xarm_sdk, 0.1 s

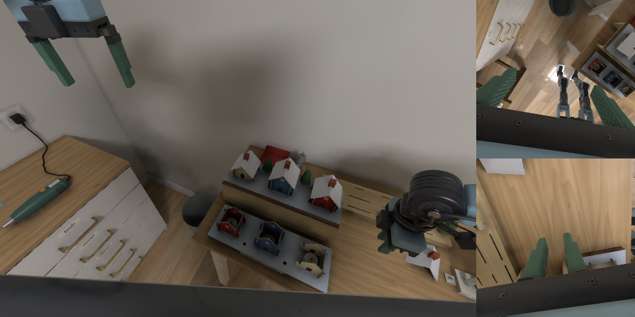R 324 -359 917, -4 -10 -99, -92 38 0, 24. L 471 287 1261, 1 0 -100, 0 -100 0, 110. Base. Camera 129 4 1415, 69 3 -72, 5 -100 0
right.set_servo_cartesian([324.5, -359.1, 917.1, -179.8, -6.1, -112.4])
right.set_gripper_position(188)
left.set_servo_cartesian([470.7, 286.6, 1261.1, 179.9, -0.3, 0.0])
left.set_gripper_position(850)
base.move(0.0, 0.0, 0.0)

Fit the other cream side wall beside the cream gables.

right.set_servo_cartesian([358.5, -397.3, 917.2, -179.5, -4.2, -112.4])
left.set_servo_cartesian([471.0, 286.6, 1261.0, 179.9, -0.3, 0.0])
base.move(-0.1, -0.1, 0.0)
